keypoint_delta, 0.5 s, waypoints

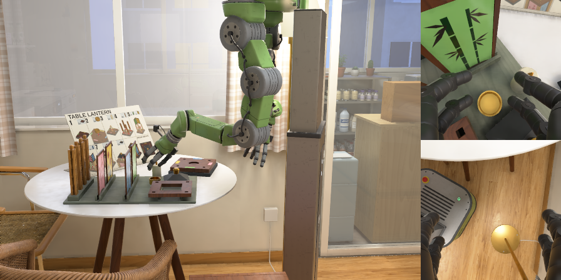R 202 527 2017, -34 94 -8, -23 0 97, 126, tips 18 -74 147, 18 74 147, -18 74 147, -18 -74 147. L -234 464 1728, -57 74 35, 52 0 85, 53, tips 18 37 147, 18 -32 146, -18 -32 146, -18 31 146. Base. Camera 1295, 0 21 98, 100 0 0

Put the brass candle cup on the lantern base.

R500500500500500500500500500m500500500r500500500 L500509500503499504498500497t500498500i500496500m500496500r500504500 B500500500
